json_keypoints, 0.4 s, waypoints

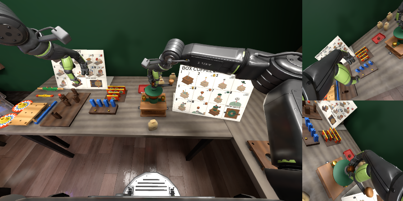R 551 -12 220, -1 0 -100, 88 48 -1, 16, tips 13 31 124, 24 61 125, 6 63 125, -9 40 60, -21 40 54. L 459 293 322, 0 0 -100, -100 2 0, 48, tips 15 -15 124, 24 -78 125, 7 -78 125, -10 -40 66, -21 -39 60. Base. Head 0 47. Camera 102 1 556, 69 0 -73, 0 -100 0
{"right": {"points": [552.2, -11.8, 340.3, 535.7, -20.3, 220.4, 566.9, -3.2, 220.2], "thumb": [13.2, 31.5, 123.8], "index": [24.3, 61.4, 125.1], "middle": [6.4, 62.7, 124.8], "ring": [-9.3, 39.9, 59.5], "little": [-20.9, 40.0, 54.2]}, "left": {"points": [458.7, 292.3, 441.8, 425.0, 293.3, 321.7, 493.3, 292.1, 321.9], "thumb": [15.4, -15.0, 124.1], "index": [24.0, -78.2, 125.4], "middle": [6.7, -78.3, 125.5], "ring": [-9.5, -40.3, 66.0], "little": [-21.5, -39.1, 59.6]}, "base": [0.0, 0.0, 0.000], "head": [0.004, 0.813]}

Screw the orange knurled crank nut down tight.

{"right": {"points": [553.8, -12.2, 340.4, 542.0, -10.7, 220.5, 563.2, -13.1, 220.3], "thumb": [17.4, 50.4, 117.7], "index": [22.2, 53.2, 122.4], "middle": [5.8, 54.5, 121.3], "ring": [-9.9, 40.4, 57.7], "little": [-20.9, 40.5, 52.0]}, "left": {"points": [459.0, 292.1, 441.5, 425.3, 293.4, 321.4, 493.5, 292.2, 321.7], "thumb": [15.4, -14.7, 124.2], "index": [24.0, -78.3, 125.4], "middle": [6.6, -78.3, 125.5], "ring": [-9.6, -40.4, 65.4], "little": [-20.9, -39.2, 58.6]}, "base": [0.4, 0.1, 0.000]}
